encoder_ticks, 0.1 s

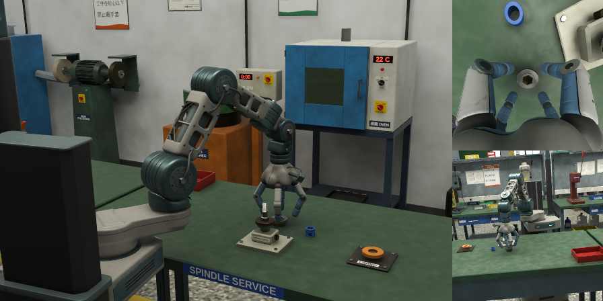R joints 42 -13 28 103 0 50 -131, 528 -306 47, 0 0 -100, -20 98 0, 74, tips 0 -47 157, 46 0 157, 0 46 158, -46 0 158. Torso joints 559. Base. Camera -1013 -762 678, 89 37 -26, 37 -93 -2
2530,1900,2364,3214,2047,2614,560,74,0,-47,157,46,0,157,0,46,158,-46,0,158,559,0,0,2048

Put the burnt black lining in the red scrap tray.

2531,1900,2295,3192,2050,2704,553,83,0,-51,157,51,0,157,0,52,157,-51,0,157,559,0,0,2048
